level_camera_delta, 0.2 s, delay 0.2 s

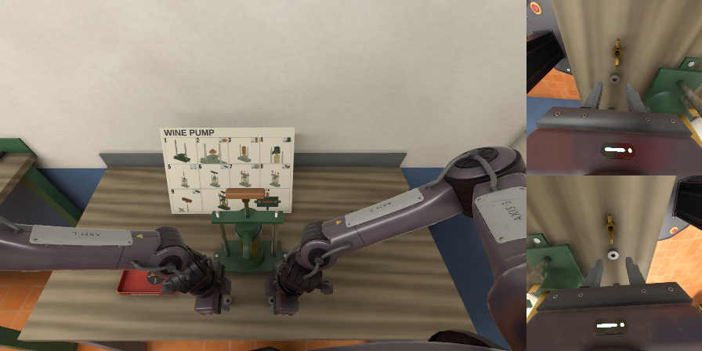R 27 735 185, -26 97 0, 0 0 -100, 42. L -101 734 186, 26 97 0, 0 0 100, 42. Base. Head -10 50. Camera 777, 0 77 64, 100 0 0

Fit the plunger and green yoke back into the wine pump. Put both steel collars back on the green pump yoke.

R500525500500500500500 L500525501500499500500 B500500500
